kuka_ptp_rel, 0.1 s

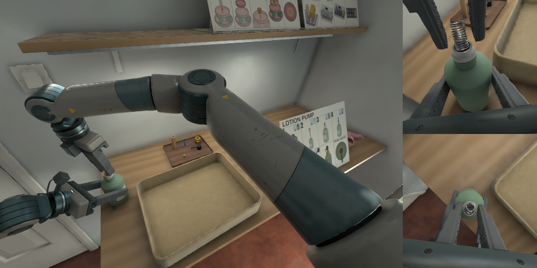R joints 102 -14 -95 70 -84 91 -58, 576 202 169, 11 -9 -99, -62 -78 0, 29. L joints 70 68 -92 129 -142 29 -141, 580 198 65, 58 -58 -57, -71 -71 0, 71. Torso joints 625. Head -14 36. Camera 140 -18 586, 78 -20 -59, -24 -97 0

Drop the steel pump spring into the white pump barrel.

R: PTP_REL {A1 -0.97, A2 0.81, A3 1.26, A4 -1.38, A5 1.67, A6 0.01, A7 -1.98}
L: GRIP(60.6)
